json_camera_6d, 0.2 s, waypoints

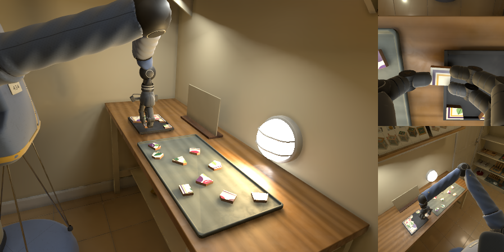R -211 -6 1216, -7 93 37, -41 -36 84, 27, tips 0 -26 159, 15 23 160, -15 23 160. Base. Camera 519, 7 -93 -37
{"arm": {"position": [-0.211, -0.006, 1.216], "rotation": [-0.911, 0.093, -0.401, -0.406, -0.363, 0.839], "gripper": 0.027, "thumb": [0.000, -0.026, 0.159], "index": [0.015, 0.023, 0.160], "middle": [-0.015, 0.023, 0.160]}, "base": [0.000, 0.000, 0.000]}

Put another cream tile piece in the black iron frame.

{"arm": {"position": [-0.233, -0.011, 1.240], "rotation": [-0.888, 0.113, -0.445, -0.455, -0.357, 0.816], "gripper": 0.012, "thumb": [0.000, -0.022, 0.157], "index": [0.015, 0.019, 0.158], "middle": [-0.015, 0.019, 0.159]}, "base": [0.000, 0.000, 0.000]}
